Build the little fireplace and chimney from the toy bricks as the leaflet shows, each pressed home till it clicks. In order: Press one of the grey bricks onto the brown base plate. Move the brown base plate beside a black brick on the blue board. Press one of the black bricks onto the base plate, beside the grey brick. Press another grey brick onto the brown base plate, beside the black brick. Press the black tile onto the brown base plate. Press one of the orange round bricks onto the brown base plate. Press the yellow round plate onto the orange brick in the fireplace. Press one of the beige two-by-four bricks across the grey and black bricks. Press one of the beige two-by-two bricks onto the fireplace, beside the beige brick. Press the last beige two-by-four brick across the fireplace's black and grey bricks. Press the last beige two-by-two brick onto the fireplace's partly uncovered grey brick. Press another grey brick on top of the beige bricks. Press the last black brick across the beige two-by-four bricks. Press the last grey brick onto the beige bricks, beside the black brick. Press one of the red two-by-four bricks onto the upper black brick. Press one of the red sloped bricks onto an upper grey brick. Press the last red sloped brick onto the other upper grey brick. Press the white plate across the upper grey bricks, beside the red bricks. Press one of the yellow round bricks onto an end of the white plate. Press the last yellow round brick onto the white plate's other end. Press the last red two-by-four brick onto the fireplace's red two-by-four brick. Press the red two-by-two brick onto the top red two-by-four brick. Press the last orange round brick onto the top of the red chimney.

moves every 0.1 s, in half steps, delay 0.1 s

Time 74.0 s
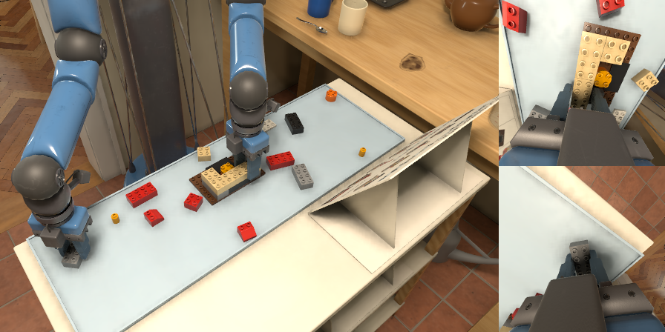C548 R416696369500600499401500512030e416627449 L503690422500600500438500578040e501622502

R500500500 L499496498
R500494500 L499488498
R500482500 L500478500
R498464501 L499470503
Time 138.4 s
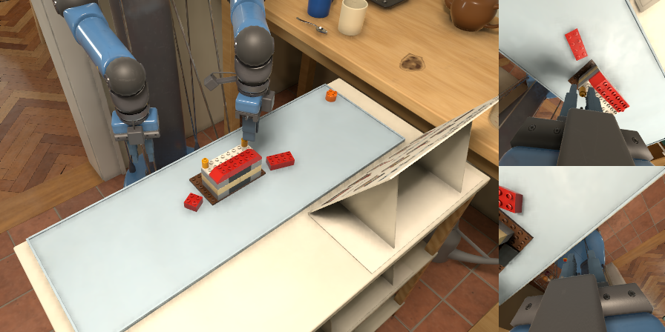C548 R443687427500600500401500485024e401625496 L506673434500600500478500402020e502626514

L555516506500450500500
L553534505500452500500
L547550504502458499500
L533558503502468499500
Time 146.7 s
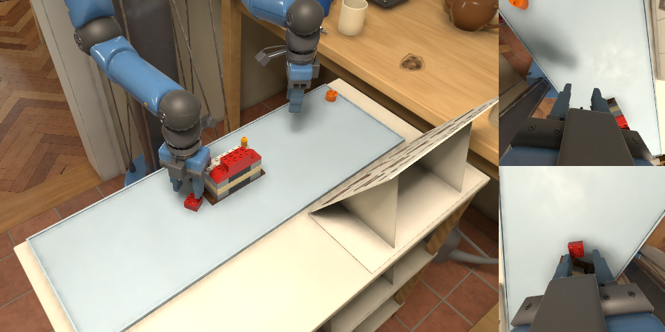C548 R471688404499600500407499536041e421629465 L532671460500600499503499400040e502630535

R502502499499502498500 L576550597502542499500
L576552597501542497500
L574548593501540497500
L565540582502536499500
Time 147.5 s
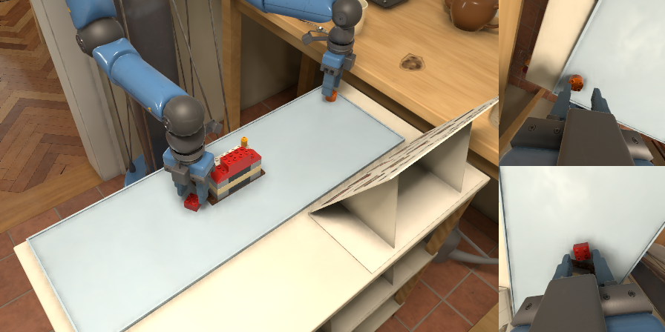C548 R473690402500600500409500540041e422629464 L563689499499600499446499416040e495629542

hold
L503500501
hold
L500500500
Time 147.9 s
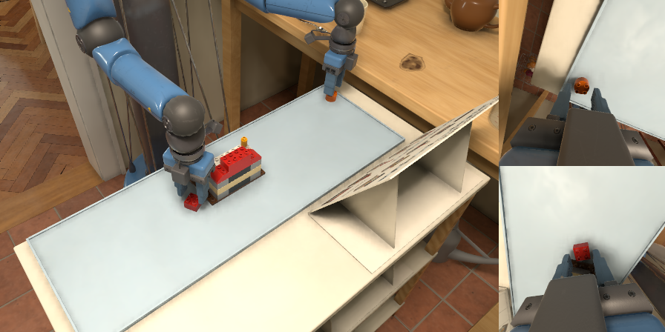C548 R473690402500600500409500540041e422629464 L564690501500600500444500417040e495629541

hold
hold
R500508500 L500510500
R499518498500502500500 L500522500500502500500
R499522498 L500526500
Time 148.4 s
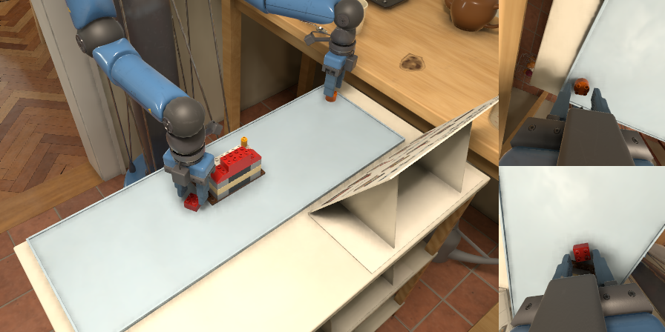C548 R473692402500600500409500541041e422629464 L564692501500600500444500417040e495629541

R500518500 L500522500
R500512500 L500514500
R500506500500500500460 L500508500500500500460
hold
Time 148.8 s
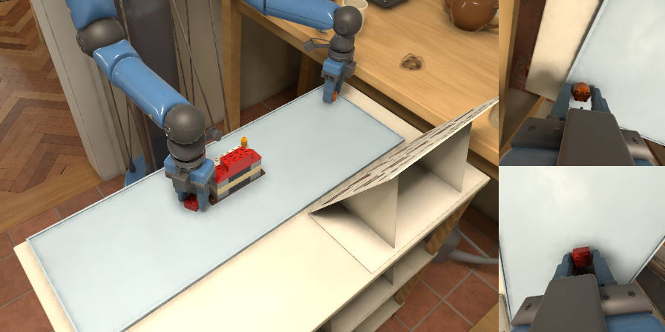C548 R473695402500600500409500541041e422629464 L565696501500600500443500418040e496629541

hold
R500500500
hold
hold
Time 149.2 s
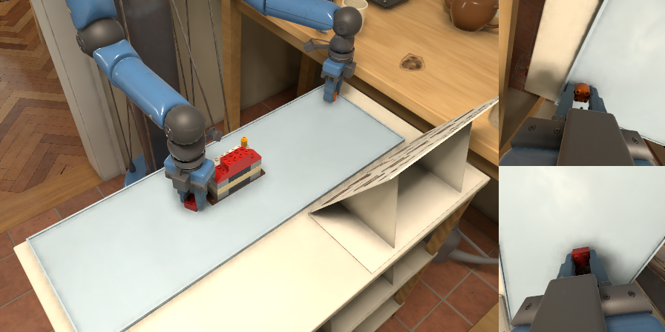C548 R473695402500600500409500541030e422629463 L564696501500600500443500418030e496629541

L500498500
R500492500 L500490500
R500480500 L500482500
R500462500 L498470501
R501444502 L500458500
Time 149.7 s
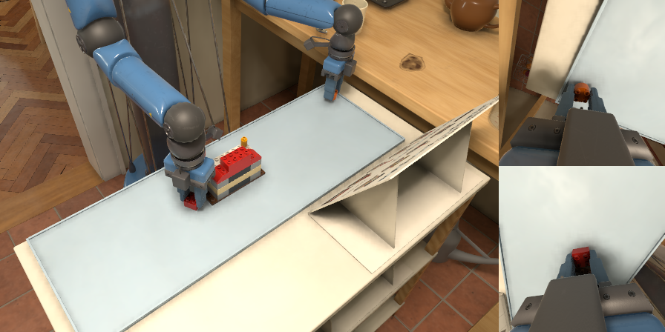C548 R473693402500600500409500541030e422629464 L564694501500600500443500418030e496629541

R502426503500502500500 L500464500
R507414507500504500500 L500478500
R523418514501512502500 L500490500
R541430524501524502500
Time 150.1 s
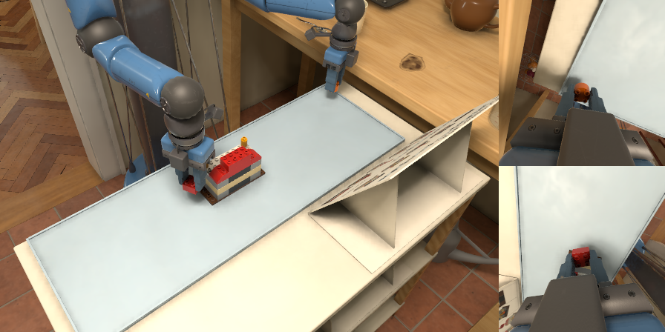C548 R474678403501600499410501543030e422629464 L564687501500600500443500418030e495629541

R559450539500534500500
R572468548502542499500
R570484546502540499500
R560496541502534499500
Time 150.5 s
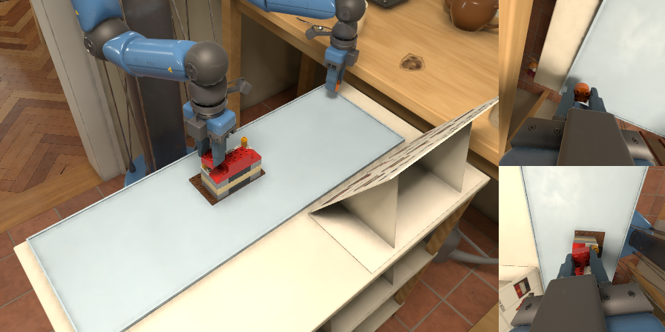C548 R486666411500600500423500564030e428628461 L564687501500600500443500418030e495629541

R541504529500524500500
R524508516500516500500
R511506507
hold
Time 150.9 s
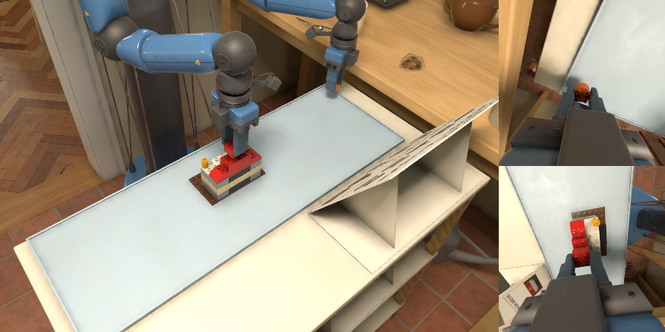C548 R496666417499600500436500577030e432627460 L564687501499600500443500418030e495629541

hold
hold
hold
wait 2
R500506500
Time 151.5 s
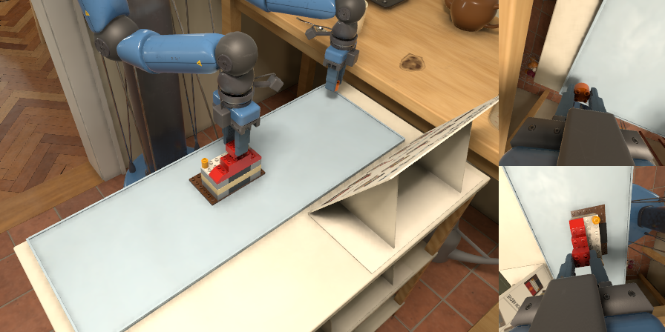C548 R497667417500600500437500578030e432627460 L564687501499600500443500418030e495629541

R500510500
R500508500
R500506500
R500504500
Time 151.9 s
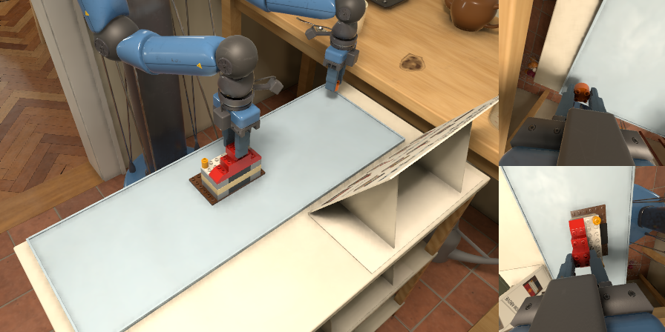C548 R497668417499600500437500578030e432628460 L564687501500600500443500418030e495629541

R500504500
R500508500
R500512500
R500516500
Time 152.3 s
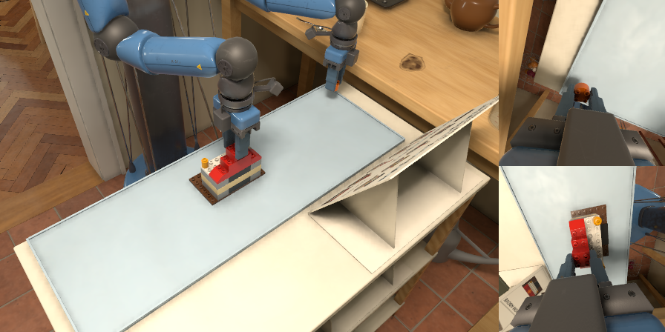C548 R497669417500600500437500578030e432628461 L564687501500600500443500418030e495629541

R500518500
hold
hold
R498508501
R499502503500500500510
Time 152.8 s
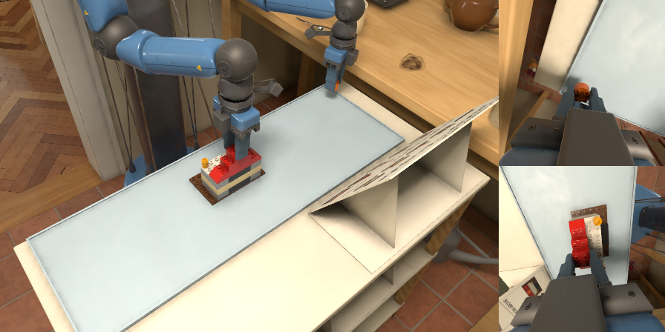C548 R497670417500600500437500578030e432628460 L564687501500600500443500418030e495629541

R499500503
L500498500
hold
R498496501 L497498499
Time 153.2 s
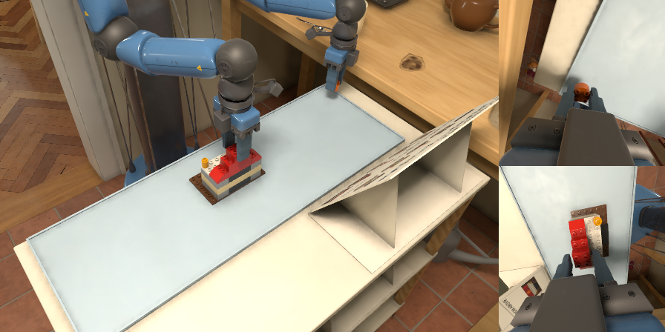C548 R497670418500600500437500578040e432628461 L564687501499600500443500418030e496630541

R500490500 L492496491500506500500
R499482498 L485492479500514500500
R499476498 L468486459500526500500
R497478495 L452478441500538500500
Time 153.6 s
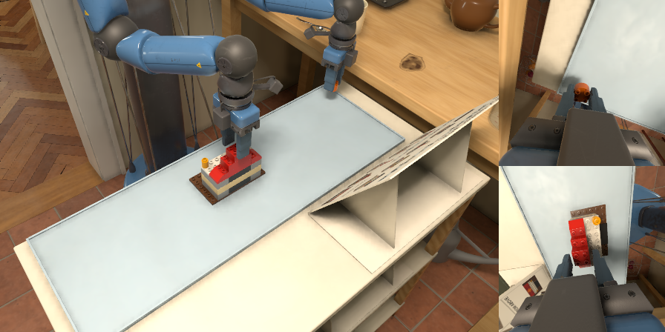C548 R497668418500600500437500578040e432628461 L563686499500600500439500421030e495629541

R484486486 L440468422500548500500
R473496475 L430460409498558501500
R456502459 L426452402498562501500
R443506446 L423448402498562501500
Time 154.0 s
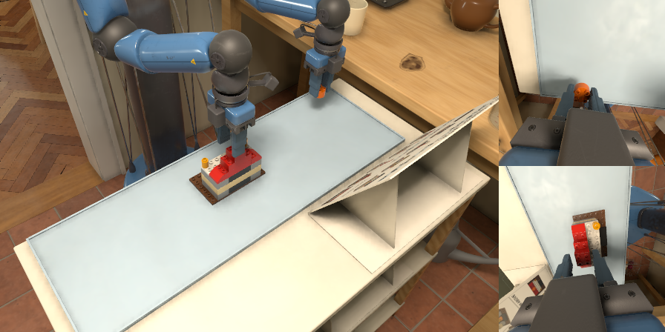C548 R493665415500600500437500578040e431628460 L549679482500600500415501447030e497629542

R433518438 L423446402499562503500
R429530434 L423446402501560502500
R426542433 L425454401500560500500
R427554430 L425462401498562501500
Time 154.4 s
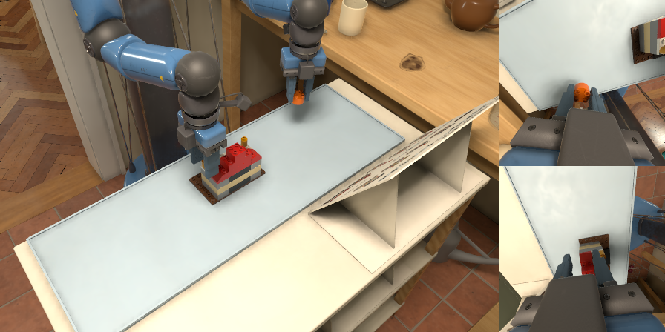C548 R481668403500600500437500578040e427628459 L534669464500600500401501486030e503629532

R428562432 L423470402499562503500
R429562434 L425478401499562503500
R437554440 L426484402500562500500
R449542452 L427490404500560500500
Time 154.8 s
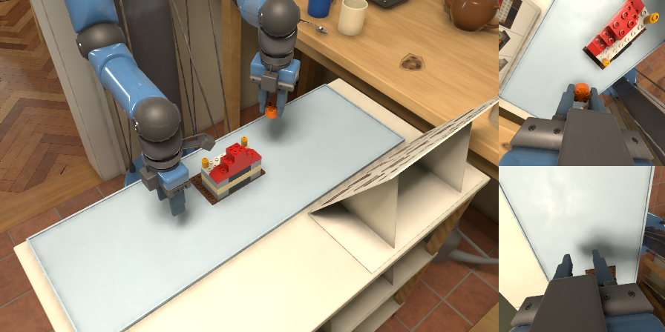C548 R462682387500600500437500578040e424628456 L515661439500600500408500539030e504626515

R464528468 L434502416498554501500
R479516480 L445510430498544501500
R492506491 L463512452498530501500
R499500498 L480510472498518501500
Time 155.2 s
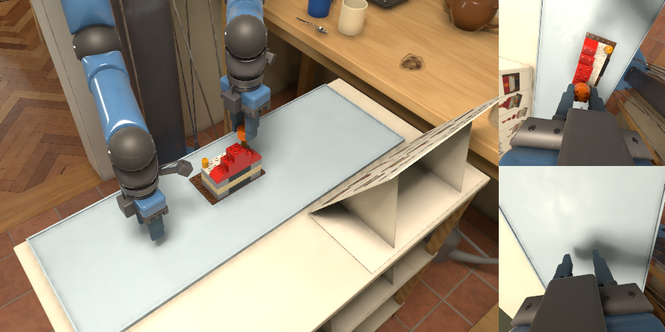C548 R454688379500600500437500578040e423627453 L501661423501600501428500570030e500621499

L492506486498508501500
hold
hold
hold
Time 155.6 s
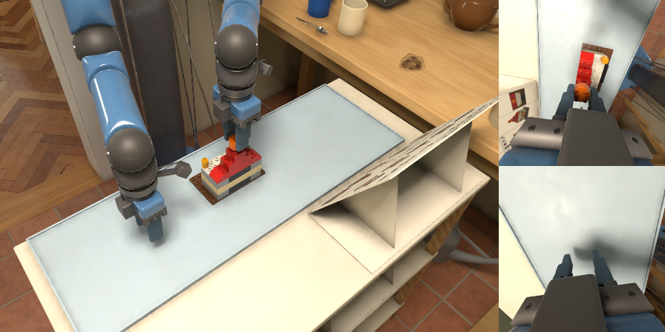C548 R453689378500600500437500578040e423627453 L497663417500600500437500578030e499619496

hold
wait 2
L499506503500502500500
L498512504500504500500
L497510502
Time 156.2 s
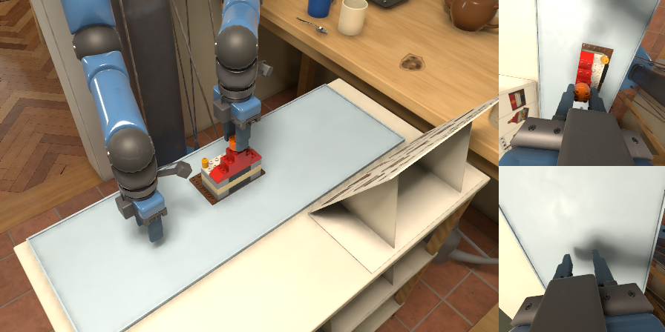C548 R453689378500600500437500578040e423627453 L497664417500600500438500578030e499619496

L498506501
L500504500
L500504500
L500508500
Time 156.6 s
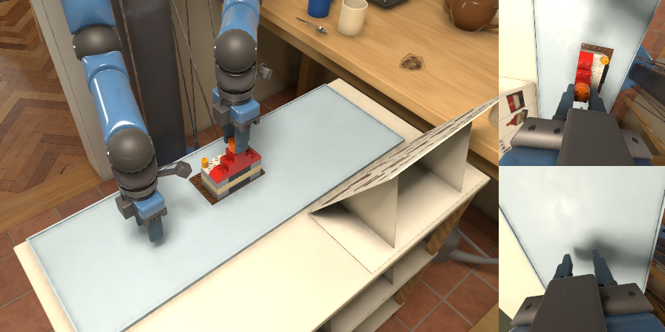C548 R453689378500600500437500578040e423627453 L497665418500600500438500579030e499619497

L500512500
L500516500
L500518500
hold
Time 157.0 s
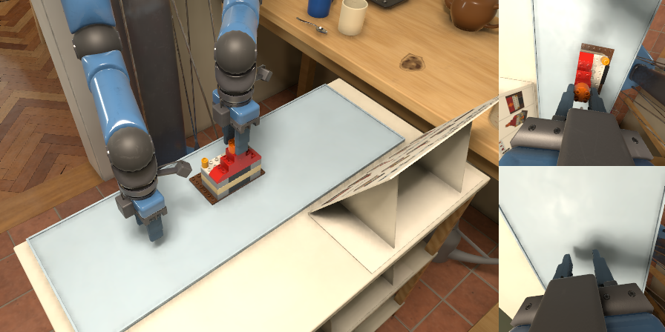C548 R453689379500600500437500578040e423627453 L497666418500600500438500579030e499619497

hold
L501508502
L499500503500500500510
hold
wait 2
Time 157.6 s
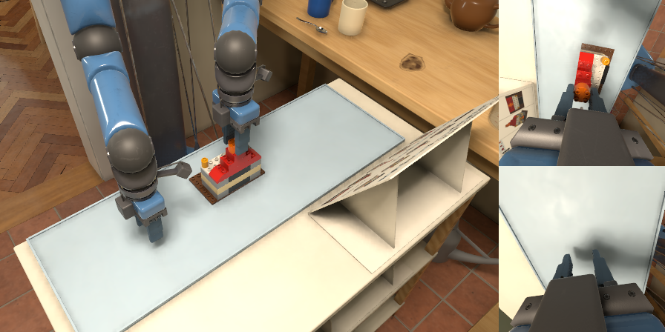C548 R453689378500600500437500578040e423628453 L497666418500600500438500579031e499620497

R498500501500500500540 L500496500
R500500500500500500540 L500494500
R500500500500500500540 L500492500
R500500500500500500540 L500486500
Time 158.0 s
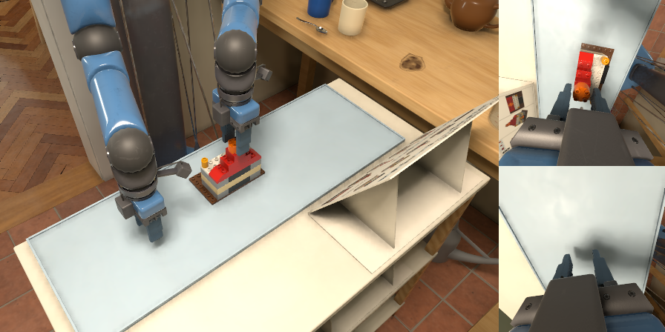C548 R453689378500600500437500578040e423627453 L497666418500600500438500579040e499620497

R500500500500500500540 L500478500
R500498500500500500537 L500478500
L502482503
L512488516
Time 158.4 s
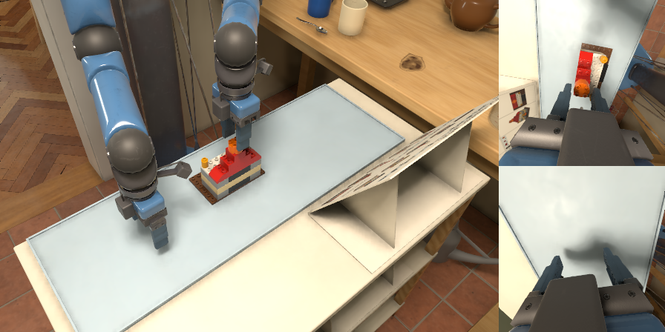C548 R453689378500600500437500578086e423627453 L497662418500600500438500579040e499619496

L525496534503500501540
R501500502 L545504554500500500540
L558510572500500500540
L562516577500500500540
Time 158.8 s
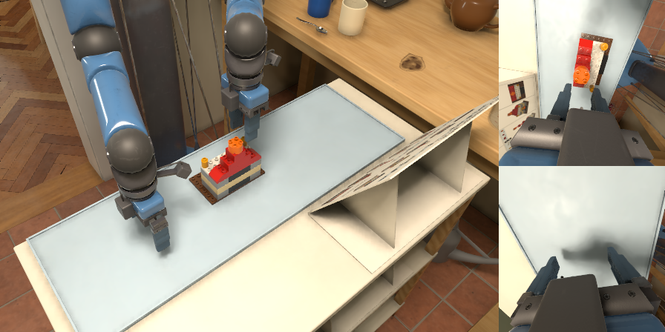C548 R453689378500600500437500578094e423627453 L503661425500600500438500579040e501622503

L556518571500500500540
L541516552502500499539
L523510530
L510504513
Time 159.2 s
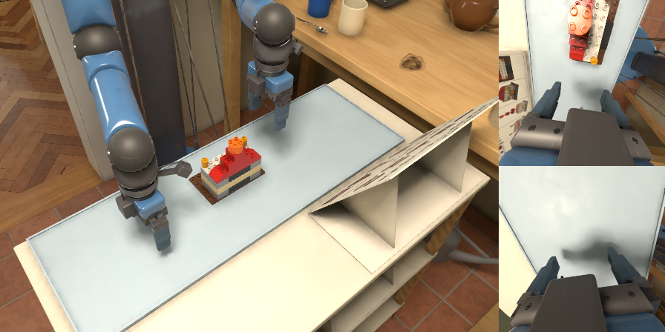C548 R454689379500600500437500578094e423627453 L515664440500600500438500579080e504627516

hold
hold
hold
L501500502
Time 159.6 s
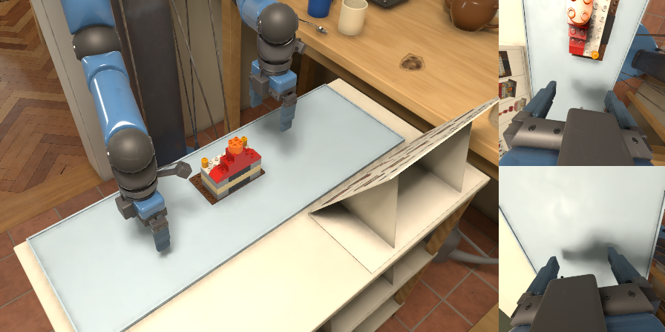C548 R453689378500600500437500578094e423627453 L516665441500600500438500579094e504627517

hold
hold
hold
hold
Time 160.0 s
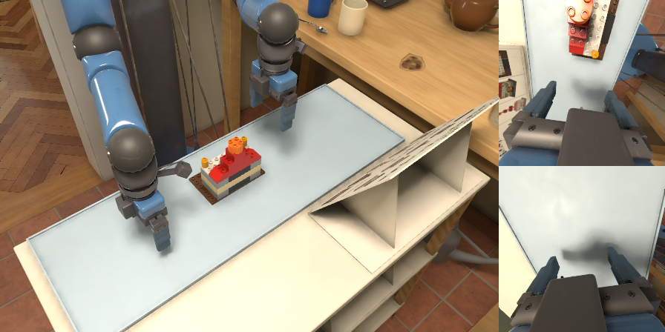C548 R453689378500600500437500578094e423627453 L516665441500600500438500579094e504627517

hold
hold
hold
hold
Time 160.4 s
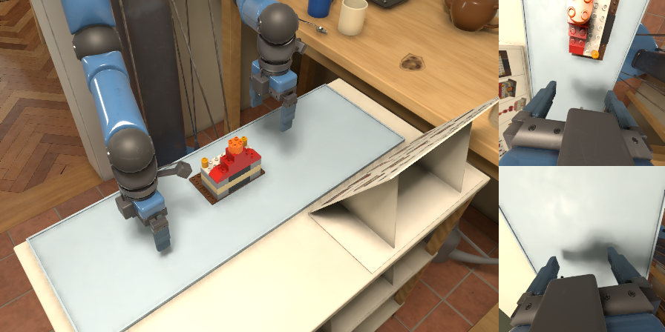C548 R453689378500600500437500578094e423627453 L516665441500600500438500579094e504627517

hold
hold
hold
hold
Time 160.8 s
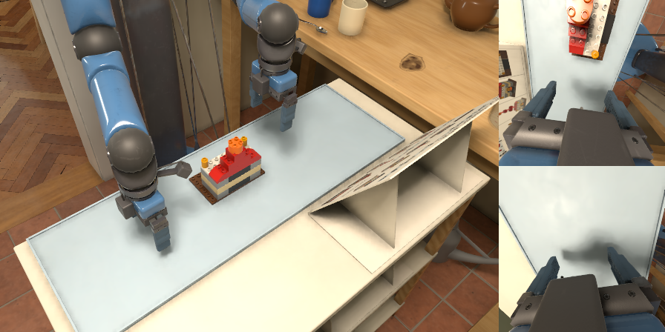C548 R453689378500600500437500578094e423627453 L516665441500600500438500579094e504627517

done
